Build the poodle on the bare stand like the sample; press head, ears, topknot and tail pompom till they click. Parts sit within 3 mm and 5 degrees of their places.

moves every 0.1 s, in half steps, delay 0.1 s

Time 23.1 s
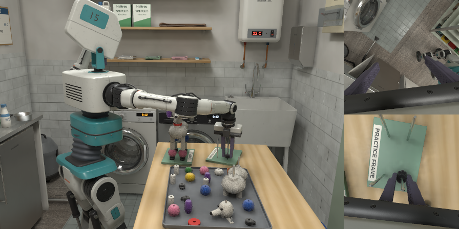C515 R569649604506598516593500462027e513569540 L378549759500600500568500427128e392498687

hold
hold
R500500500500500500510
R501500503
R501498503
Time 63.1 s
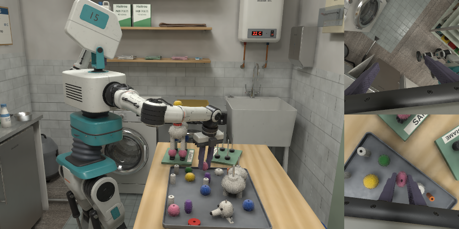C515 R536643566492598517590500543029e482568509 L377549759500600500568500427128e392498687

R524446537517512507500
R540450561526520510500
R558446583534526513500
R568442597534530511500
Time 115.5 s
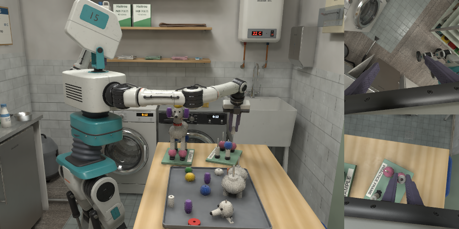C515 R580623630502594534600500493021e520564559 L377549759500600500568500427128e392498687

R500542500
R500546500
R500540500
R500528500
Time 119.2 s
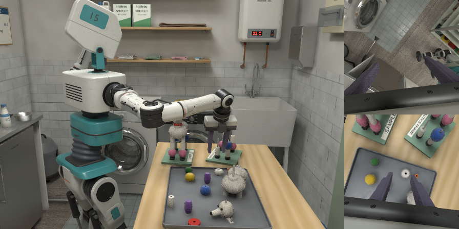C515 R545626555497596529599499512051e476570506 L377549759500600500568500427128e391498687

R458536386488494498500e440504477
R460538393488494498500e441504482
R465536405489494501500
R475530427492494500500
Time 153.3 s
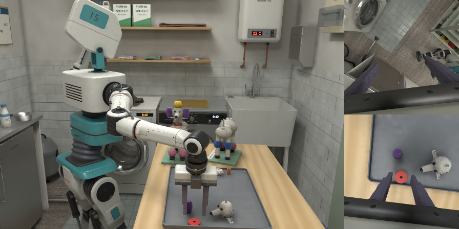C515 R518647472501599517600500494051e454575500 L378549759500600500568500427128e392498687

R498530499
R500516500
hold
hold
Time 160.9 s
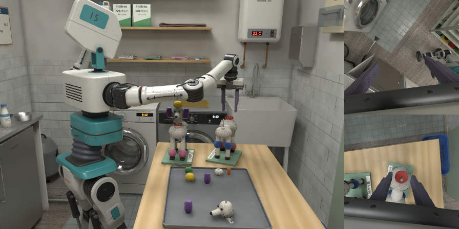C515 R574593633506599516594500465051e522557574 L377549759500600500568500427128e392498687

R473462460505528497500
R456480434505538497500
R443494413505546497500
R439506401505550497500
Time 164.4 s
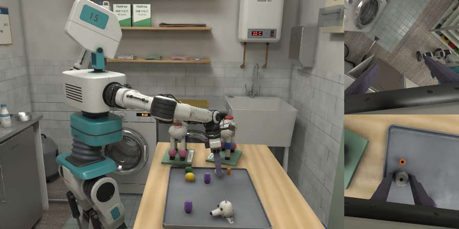C515 R553653565517598498493499400048e491564515 L377549759500600500568500427128e392498687

hold
hold
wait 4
R499474502
R501446503
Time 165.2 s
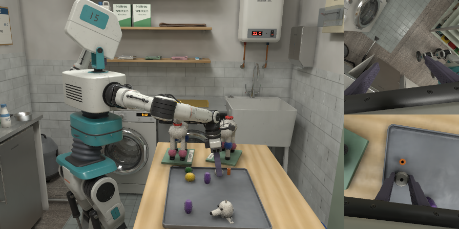C515 R553652565517599498493499400038e491564514 L378549759500600500568500427128e392498687

R505422504500496500500
R510408507499490502500e501506498
R529398522501482503500e522512515
R549396538501476504500
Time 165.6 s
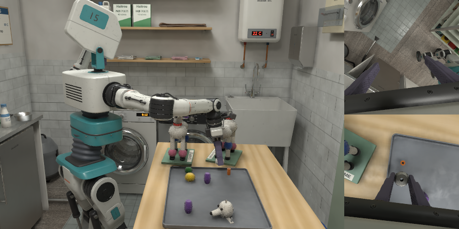C515 R555634566517599499499499400038e491565515 L377549759500600500568500427128e392498687

R562402551499472504500
R568408557497470501500
R568410565498468499500
R562414576498466499500
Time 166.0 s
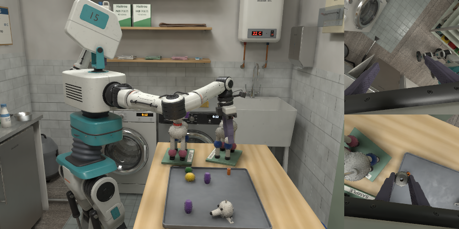C515 R568612577514599502521499402038e507565530 L378549759500600500568500427128e392498687

R552422589500464500500
R540430600501462498500
R524438610499460496500
R510444616499458496500
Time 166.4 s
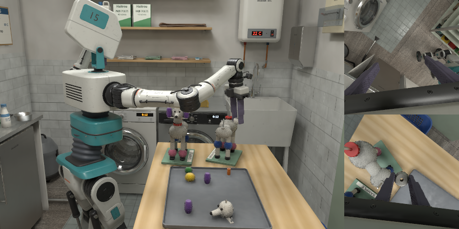C515 R578596598512599506547500412038e518560553 L378549759500600500568500427128e392498687

R497450618501458496500
R489458616503458499500
R485474600503462499500
R485490581503468499500
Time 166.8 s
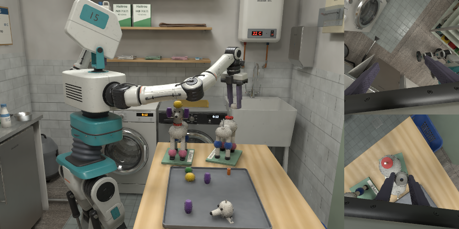C515 R577586623511599510573499431038e521554572 L377549759500600500568500427128e392498687

R488510551503476499500
R494524527503484499500
R498520512503492499500
R499508502
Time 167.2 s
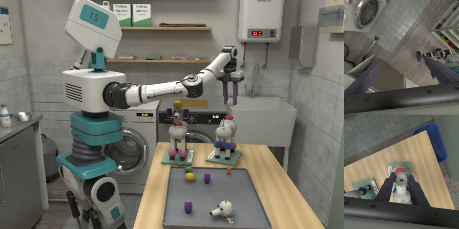C515 R575588633510599513583499444038e522555575 L377549759500600500568500427128e392498687

hold
hold
R500512500
R500524500
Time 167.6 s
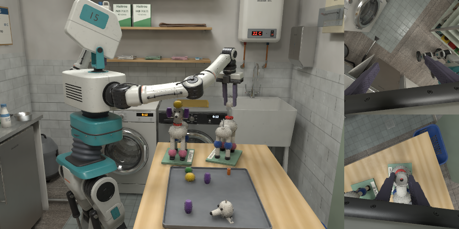C515 R575589633510599514583499444038e522556574 L377549759500600500568500427128e392498687

R500526500
R500520500500498500500
R500518500
R500522500
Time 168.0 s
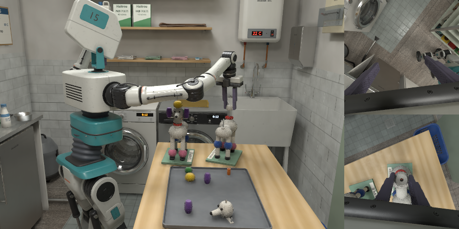C515 R575594633510599514583499445038e522558573 L377549759500600500568500427128e392498687

R500530500
R499536497
R501532498e501508490
R500522500e500500492
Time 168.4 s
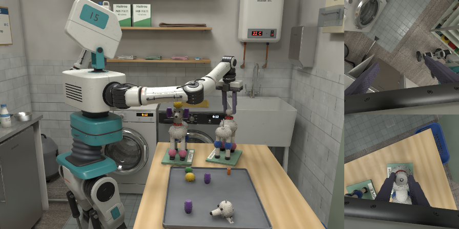C515 R575601633510599514583499445038e522561570 L378549759500600500568500427128e392498687

R500510500e501500496
hold
hold
hold
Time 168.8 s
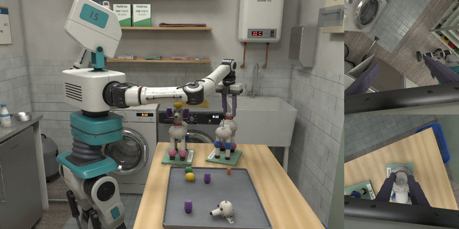C515 R575602633510599514583499445038e522561570 L377549759500600500568500427128e392497687

R500502500499500502511
R500500500
hold
hold
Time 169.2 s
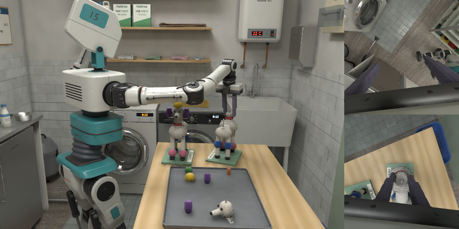C515 R575602633510599514583500445043e522561570 L377549759500600500568500427128e392497687

R500498500
R500494500
R500474500
R500454500
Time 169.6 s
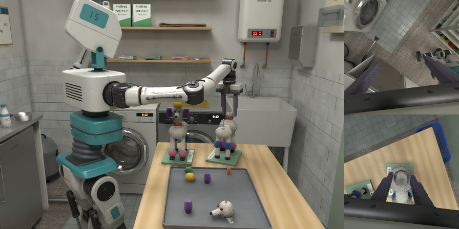C515 R575600633509599513583500445049e522560571 L378549759500600500568500427128e392497687

R497448495501502498500
R495452484501504498512
R490462457503504497500
R485474433505506497500
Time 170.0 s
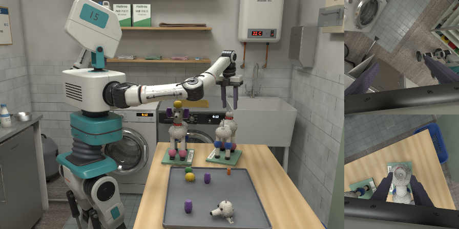C515 R574590629511598514582499443061e522557568 L377549759500600500568500427128e392497687

R480488404505508497500
R476498390506508495500
R474506383506510495500
R472512380505510497500
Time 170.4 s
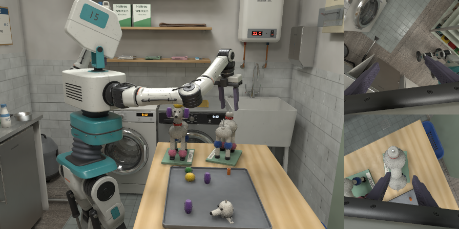C515 R569589606516597518578498438061e515561544 L377549759500600500568500427128e392497687

R473518378504510499500
R474526381502510501500
R476532383501510503500
R478536384499510502500e429512425
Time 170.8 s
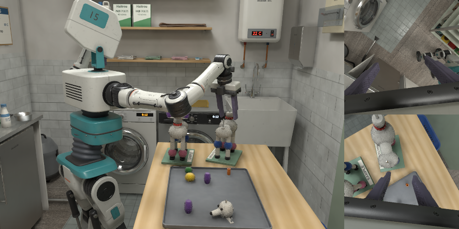C515 R563594580519596519573499432061e501563523 L377549759500600500568500427128e392497687

R478544384497510503500e430514436
R479548385496510505500e433510448
R479550385494510505500e437506455
R479552385494510506500
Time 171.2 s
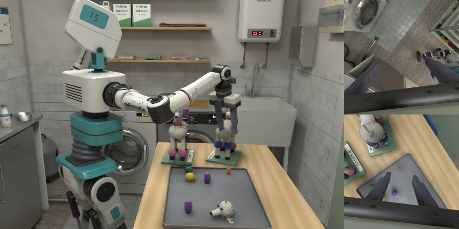C515 R559604554518597515568499426061e485566510 L377549759500600500568500427128e392498687

R479550387493510510500
R479550385490512512500
R480550383488512511500
R479546380488510513500e480502490
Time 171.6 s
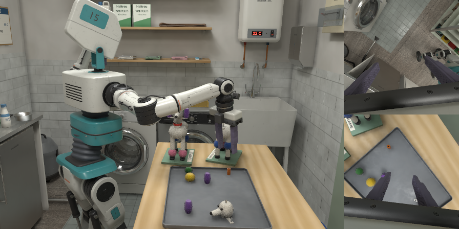C515 R554615529511599508561500421061e476565506 L377549759500600500568500427128e392498687

R479544380489510515500
R480544383488510517500
R478546382486512519500
R479546387486510519500
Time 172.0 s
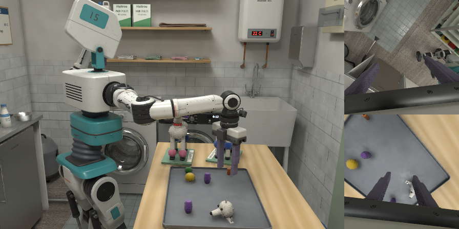C515 R549625503498600499555501416061e476564506 L377549759500600500568500427128e392498687

R484544398486510517500
R486542416489508515500e534508517
R492538445493506510500
R496532472494504506500
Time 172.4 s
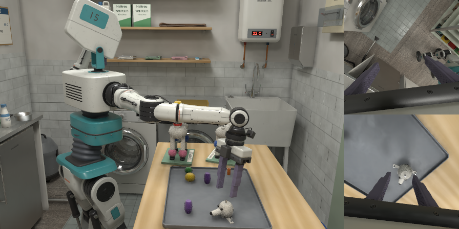C515 R546635484486599493549501413061e483565509 L378549759500600500568500427128e392498687

R499518489
hold
R500500500
hold
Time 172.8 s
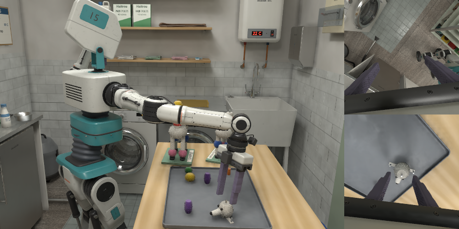C515 R546637483485598491549500413061e484565510 L377549759500600500568500427128e392498687

R500502500
R502516501
R502534501
R502546501
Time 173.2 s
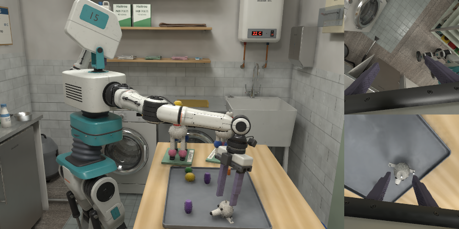C515 R546641483485598491549500413061e484565510 L377549759500600500568500427128e392498687

R502548501
R502540501500500500500
R500526500
R500512500
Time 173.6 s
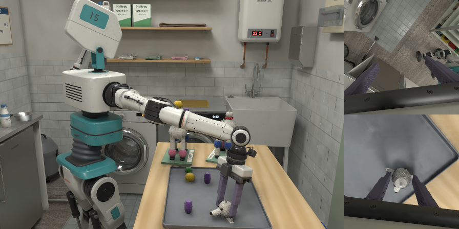C515 R546648483485598491549500413061e486566511 L377549759500600500568500427128e392498687

R500510500500500500471
hold
hold
hold
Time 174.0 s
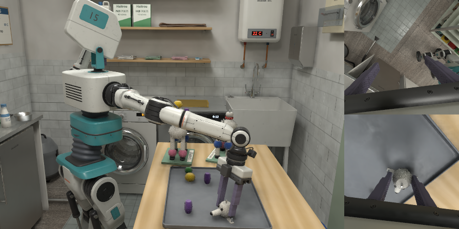C515 R546649483485599493549501413049e487566511 L377549760500600500568500427128e392498687

hold
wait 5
R501486498
R501460498
R501444503498502499500
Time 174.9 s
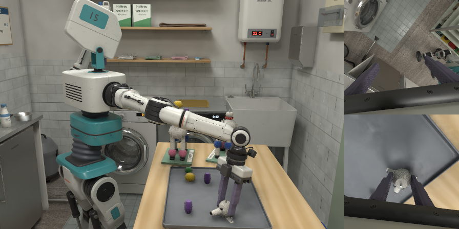C515 R546646483485598491549500413050e485566510 L378549759500600500568500427128e392498687

R505442512500508500500
R517456533500520500500e513502506
R531472556501532498500
R545480583501542498500
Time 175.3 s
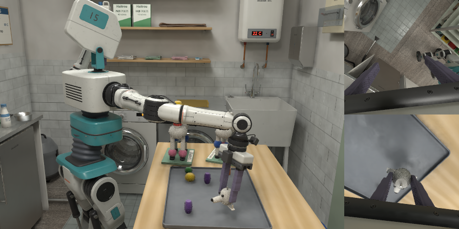C515 R548636488485599493539500408050e486565511 L377549759500600500568500427128e392498687

R552482600501550498500
R558484610501554496500
R557484612501556496500
R555480613501554496500
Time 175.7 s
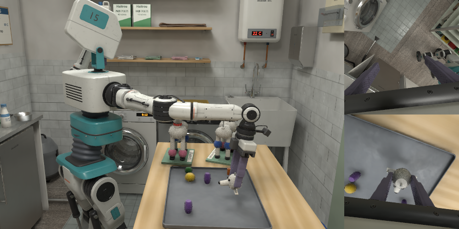C515 R560632510486599499502499400050e496566518 L378549759500600500568500427128e392498687

R552472615501554496500
R548462614501554496500
R543456610501552498500
R539450609499552497500
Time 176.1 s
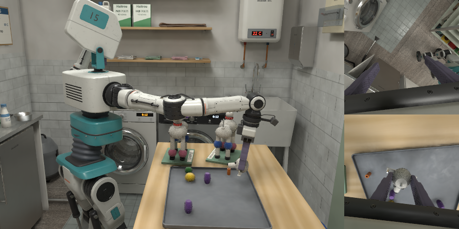C515 R571625535489599505463500407050e505566528 L378549759500600500568500427128e392498687

R536444607498552499500e538486552 Le501500498
R530438606500550500500e533480554
R526434605500548500500
R522436605500548500500
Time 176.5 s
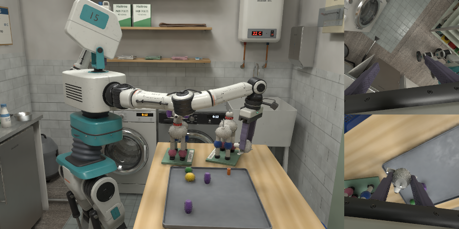C515 R578612558492599508431500428050e513562540 L378549759500600500568500427128e392498687

R517438608502548501500
R510440610503546499500
R505442611503546499500
R498444613502544501500
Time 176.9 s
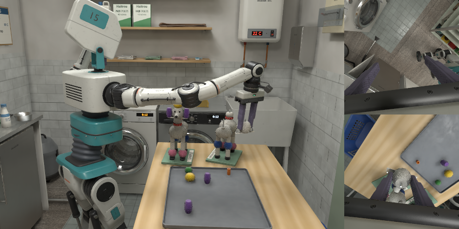C515 R581598582496599511410501456050e518557553 L378549759500600500568500427128e392498687

R493446615504544501500
R487448615504544501500
R483452614504542501500
R479460613504540499500
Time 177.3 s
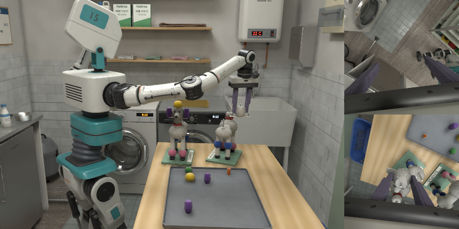C515 R579587607499599514401501488050e521552567 L378549759500600500568500427128e392498687

R481470609504538499500
R484488591504532499500
R488506572504524501500
R493522544502518501500
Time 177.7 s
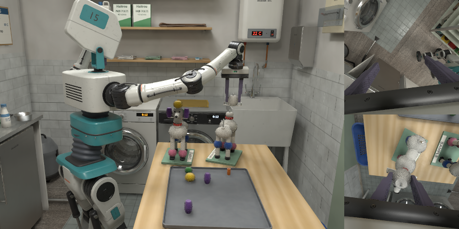C515 R575582629504599516401501514050e521550577 L377549759500600500568500427128e392498687

R496528520502512501500
R498520506502506501500
hold
hold
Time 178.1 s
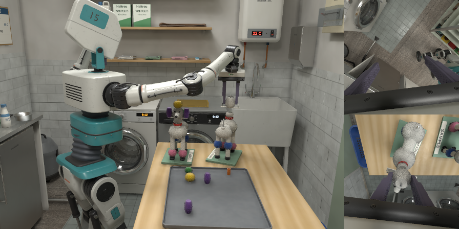C515 R575586633504599516402501522050e521553577 L378549759500600500568500427128e392498687

hold
R499510497501502498500
R497520497
R499522497
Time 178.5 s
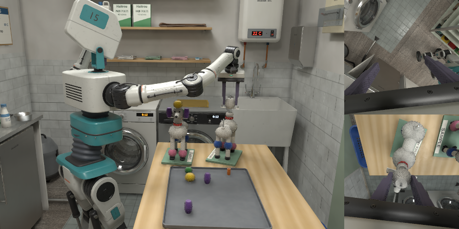C515 R574588633505598517403502522050e522554575 L377549759500600500568500427128e392498687

R500520500
R500522500
R500526500
hold
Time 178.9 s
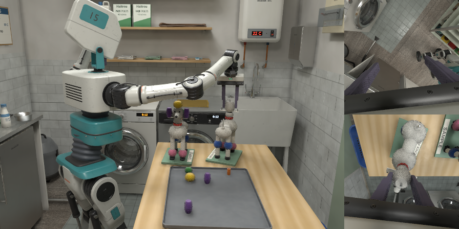C515 R574591633506598518403502522050e522556573 L377549759500600500568500427128e392498687

R501518498
hold
hold
R500514500
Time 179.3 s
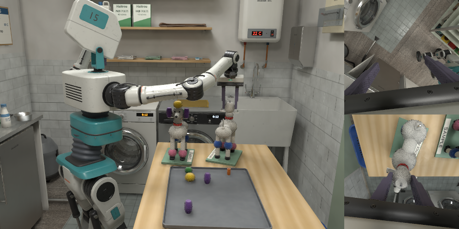C515 R574592633506598517403502522050e522557573 L377549759500600500568500427128e392498687

R500518500
R501520498
R501524498
hold
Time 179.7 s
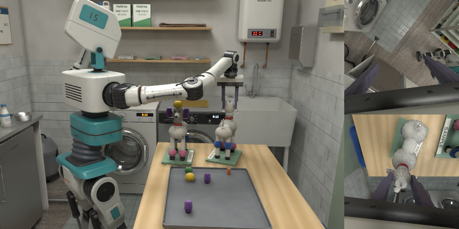C515 R574592633506598518403502522050e522557572 L377549759500600500568500427128e392498687

hold
R501514498
R499506497497500503510
R498504499497500503508
R498502499
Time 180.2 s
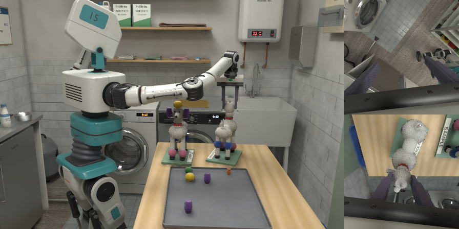C515 R574592633506598517403502522050e522557573 L378549759500600500568500427128e392498687

hold
R500500500
R500498500500500500500
R500494500
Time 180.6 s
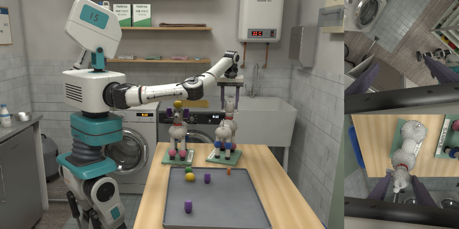C515 R574593633505598517403501523058e522557573 L377549759500600500568500427128e392498687

R500476500
R500454500
R499442496503500499500
R499442489505500497478
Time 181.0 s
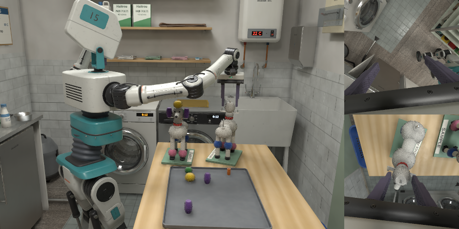C515 R574586633505598517403501522058e521552575 L377549759500600500568500427128e392498687

R492458470509498499500
R484478449513496498500e496506425
R478500424518496497500
R471518405520494498500
